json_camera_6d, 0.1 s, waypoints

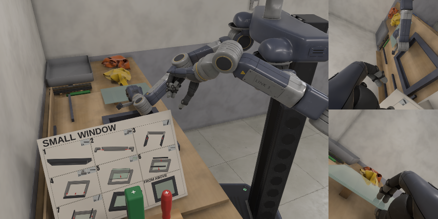R -186 -64 1446, -22 28 94, -24 -94 22, 14, tips 15 31 124, 23 60 125, 6 61 125, -10 41 61, -21 40 55. L 39 -33 863, -42 81 41, 45 57 -68, 49, tips 15 -15 124, 24 -78 125, 6 -79 125, -10 -40 66, -22 -39 59. Base. Camera 749, -1 -86 -51
{"right": {"position": [-0.186, -0.064, 1.446], "rotation": [-0.945, 0.175, -0.275, -0.240, -0.945, 0.223], "gripper": 0.014, "thumb": [0.015, 0.031, 0.124], "index": [0.023, 0.060, 0.125], "middle": [0.006, 0.061, 0.125], "ring": [-0.010, 0.041, 0.061], "little": [-0.021, 0.040, 0.055]}, "left": {"position": [0.039, -0.033, 0.863], "rotation": [0.791, 0.100, 0.604, 0.450, 0.574, -0.684], "gripper": 0.049, "thumb": [0.015, -0.015, 0.124], "index": [0.024, -0.078, 0.125], "middle": [0.006, -0.079, 0.125], "ring": [-0.010, -0.040, 0.066], "little": [-0.022, -0.039, 0.059]}, "base": [0.000, 0.000, 0.000]}

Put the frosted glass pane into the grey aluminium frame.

{"right": {"position": [-0.186, -0.109, 1.430], "rotation": [-0.946, 0.176, -0.274, -0.242, -0.942, 0.231], "gripper": 0.000, "thumb": [0.016, 0.045, 0.120], "index": [0.022, 0.055, 0.124], "middle": [0.006, 0.056, 0.123], "ring": [-0.011, 0.042, 0.059], "little": [-0.021, 0.041, 0.053]}, "left": {"position": [0.040, -0.033, 0.864], "rotation": [0.790, 0.101, 0.604, 0.450, 0.574, -0.684], "gripper": 0.049, "thumb": [0.015, -0.015, 0.124], "index": [0.024, -0.078, 0.125], "middle": [0.006, -0.079, 0.125], "ring": [-0.010, -0.040, 0.066], "little": [-0.021, -0.039, 0.059]}, "base": [0.000, 0.001, 0.000]}
